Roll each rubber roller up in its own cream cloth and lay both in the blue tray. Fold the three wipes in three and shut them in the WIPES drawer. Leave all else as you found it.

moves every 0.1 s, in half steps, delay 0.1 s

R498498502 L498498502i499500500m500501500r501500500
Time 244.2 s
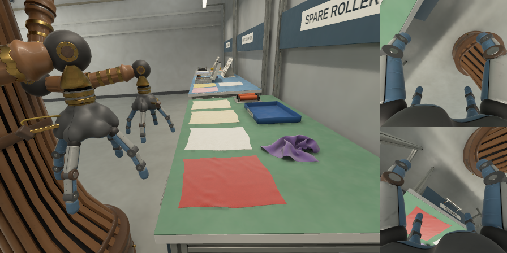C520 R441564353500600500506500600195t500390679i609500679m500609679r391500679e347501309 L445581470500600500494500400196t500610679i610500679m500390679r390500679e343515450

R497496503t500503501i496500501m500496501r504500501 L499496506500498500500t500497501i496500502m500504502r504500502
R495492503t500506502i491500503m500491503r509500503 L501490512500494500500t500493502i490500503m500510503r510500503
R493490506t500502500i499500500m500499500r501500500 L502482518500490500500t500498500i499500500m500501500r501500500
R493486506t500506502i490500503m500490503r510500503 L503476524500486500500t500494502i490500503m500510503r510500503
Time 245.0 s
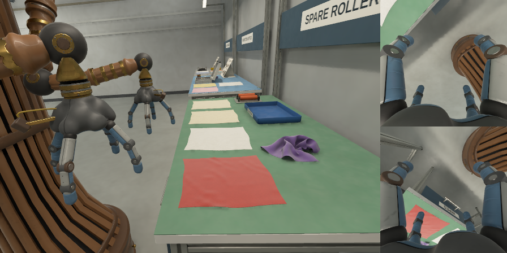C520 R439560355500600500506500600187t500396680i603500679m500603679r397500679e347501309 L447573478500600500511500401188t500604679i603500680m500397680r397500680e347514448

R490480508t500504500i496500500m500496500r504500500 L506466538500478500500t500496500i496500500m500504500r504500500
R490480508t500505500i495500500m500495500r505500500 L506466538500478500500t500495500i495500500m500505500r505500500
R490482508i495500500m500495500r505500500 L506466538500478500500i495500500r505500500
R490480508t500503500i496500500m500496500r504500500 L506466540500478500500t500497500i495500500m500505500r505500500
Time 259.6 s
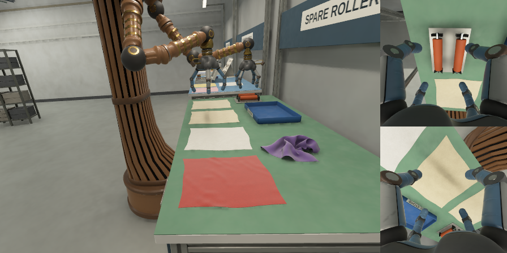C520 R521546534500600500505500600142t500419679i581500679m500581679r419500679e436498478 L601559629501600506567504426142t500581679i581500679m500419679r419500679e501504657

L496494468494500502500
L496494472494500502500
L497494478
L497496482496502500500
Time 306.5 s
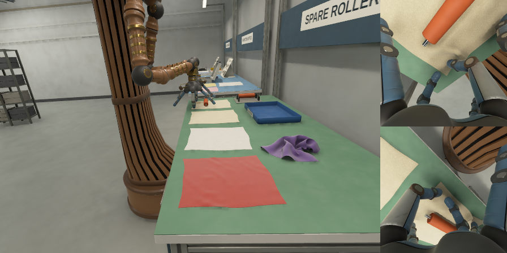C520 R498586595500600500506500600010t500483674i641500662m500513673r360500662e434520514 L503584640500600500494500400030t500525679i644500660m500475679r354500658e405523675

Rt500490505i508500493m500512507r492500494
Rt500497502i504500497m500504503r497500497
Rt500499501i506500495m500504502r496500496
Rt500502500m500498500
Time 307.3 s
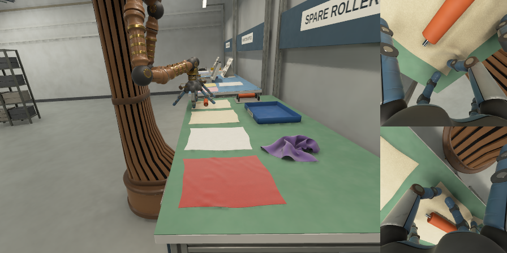C520 R498585595500600500506500600019t500479678i645500659m500518677r357500661e434520514 L503584640500600500494500400030t500525679i644500660m500475679r354500658e405523675

R497496510m500510501
R496498508
R496500504r498500498
hold
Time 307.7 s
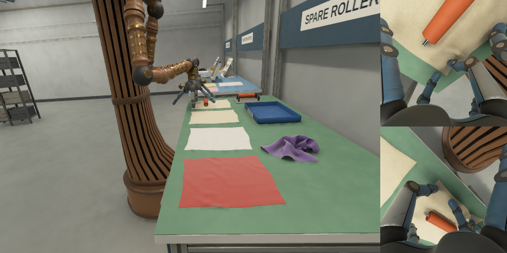C520 R498584597500600500506500600043t500469679i646500657m500531679r356500659e434521515 L503584640500600500494500400030t500525679i644500660m500475679r354500658e405523675

R498502500
R498504500
hold
hold
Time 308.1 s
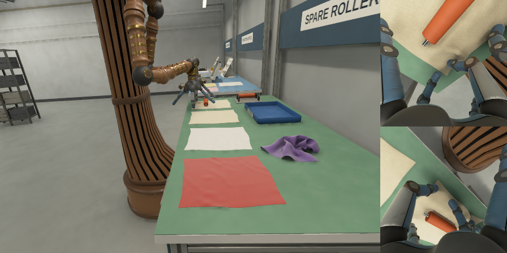C520 R498585597500600500506500600044t500468679i646500657m500532679r356500659e434521515 L503584640500600500494500400030t500525679i644500660m500475679r354500658e405523675

hold
R498500500
R498502500
hold
R498502500
R498504500
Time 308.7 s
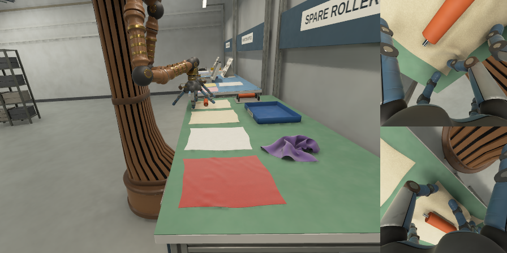C520 R498585597500600500506500600044t500468679i646500657m500532679r356500659e434521515 L503584640500600500494500400030t500525679i644500660m500475679r354500658e405523675

hold
R498502500
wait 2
R498504500
Rt500505500m500495500r498500498
R498502500
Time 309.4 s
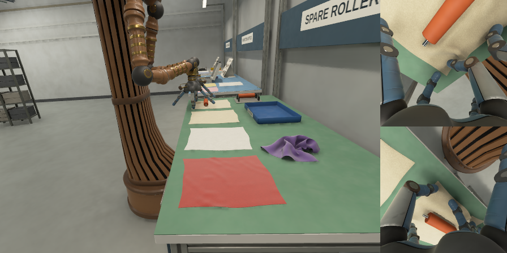C520 R498586597500600500506500600044t500468679i646500657m500532679r356500659e434521515 L503584640500600500494500400030t500525679i644500660m500475679r354500658e405523675

Rt500502500
R498502500500500500500t500503499i499500501m500495498r498500498
Rt500504498i493500506m500492497r502500501
R498502498r504500503
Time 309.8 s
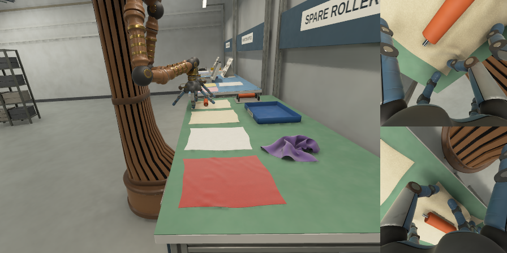C520 R498586597500600500506500600036t500472679i646500658m500528678r357500661e433521515 L503584640500600500494500400030t500525679i644500660m500475679r354500658e405523675

R498502500i492500506r504500504
Ri492500506r502500501
Ri492500506
Rt500501500i492500505r503500502
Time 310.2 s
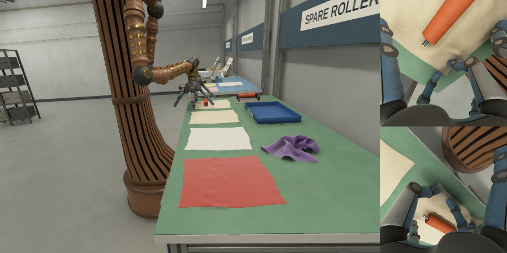C520 R498586596500600500506500600027t500475677i637500665m500522676r364500666e433521515 L503584640500600500494500400030t500525679i644500660m500475679r354500658e405523675

Ri493500504r506500504
Ri495500503r507500505
Rt500502500i497500502r505500503
Rt500504498i496500503m500496498r505500503
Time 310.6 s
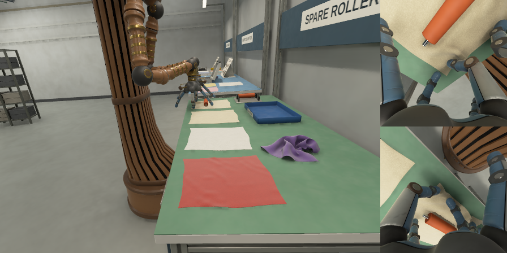C520 R498586596500600500506500600027t500475677i628500671m500522676r370500670e433521515 L503584640500600500494500400030t500525679i644500660m500475679r354500658e405523675

R498502502t500505498i493500504m500495498r505500503
Ri493500504m500495498r507500504
Rr507500503
Rt500502500i495500502r505500503
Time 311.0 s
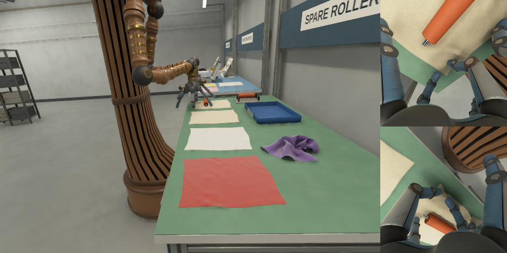C520 R498586597500600500506500600019t500479676i622500674m500518675r375500673e433521515 L503584640500600500494500400030t500525679i644500660m500475679r354500658e405523675

R498500500m500499500r505500502
Rt500499503i526500482m500504504r475500483
Rt500499503m500504505r474500482
R498500502t500500503m500502504
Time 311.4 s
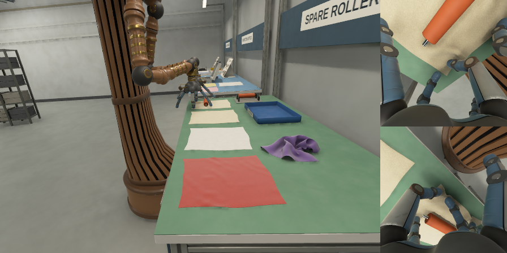C520 R498586597500600500506500600018t500481677i630500669m500519676r369500669e433521515 L503584640500600500494500400030t500525679i644500660m500475679r354500658e405523675

Rt500502502i509500493m500498502
Rt500503501m500497501
Rt500499500m500496500
Rm500495500
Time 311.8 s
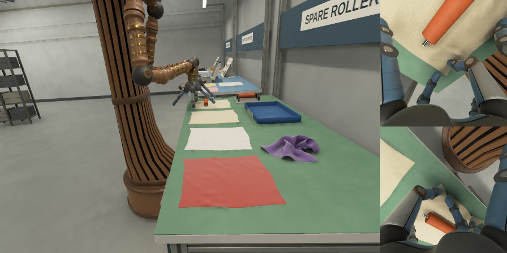C520 R498586597500600500506500600016t500482680i646500657m500518679r354500658e433521515 L503584640500600500494500400030t500525679i644500660m500475679r354500658e405523675

Rm500494499
Rt500503499m500497498
Rt500507498i496500503m500494496r504500503
Rt500510496i493500506m500491494r508500506
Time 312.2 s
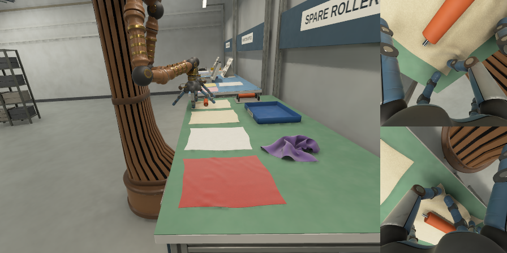C520 R498586597500600500506500600015t500480679i646500657m500514679r354500658e434521516 L503584640500600500494500400030t500525679i644500660m500475679r354500658e405523675

Ri492500506r508500506
Ri492500506r508500506
Ri492500506r508500506
Ri492500505r508500505
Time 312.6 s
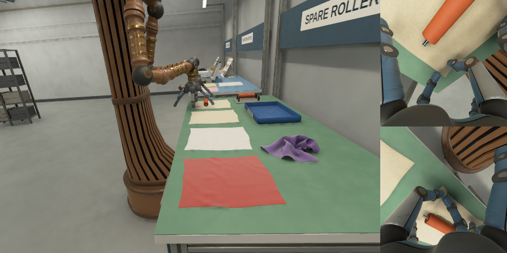C520 R498586597500600500506500600000t500488676i637500665m500508674r364500665e433521515 L503584640500600500494500400030t500525679i644500660m500475679r354500658e405523675

Ri492500505r508500505
Ri492500505r508500505
Ri492500505r508500504
Ri492500505r508500504
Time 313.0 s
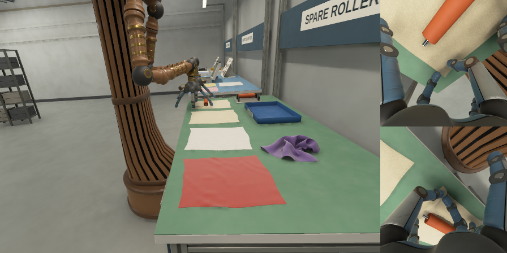C520 R498586597500600500506500600000t500488676i627500671m500508674r373500671e433521515 L503584640500600500494500400030t500525679i644500660m500475679r354500658e405523675

Ri491500504r507500504
Ri493500504 Lt500502500m500498500
Ri494500503r504500503 L494500498
Rr504500502 L490500495t500503500m500497500
